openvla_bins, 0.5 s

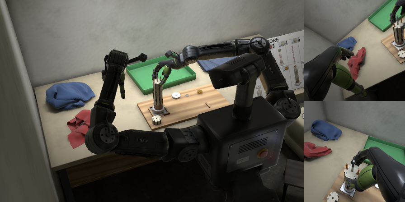R 30 -97 1707, -40 84 36, -48 -53 70, 40, tips 15 19 124, 23 73 125, 6 73 126, -10 42 56, -22 42 51. L -136 -53 1463, 4 79 62, 37 56 -74, 96, tips 15 12 123, 21 -106 124, 4 -106 125, -13 -107 122, -28 -104 102. Base. Camera 1180, -4 -79 -62

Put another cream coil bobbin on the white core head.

128 128 128 128 128 128 166 127 119 128 128 138 128 128 138 128 128 128 131 128 127 130 128 128 128 128 128 128 255 128 128 128 128 128 128 128 128 128 128 128 128 128 128 128 128 128 128
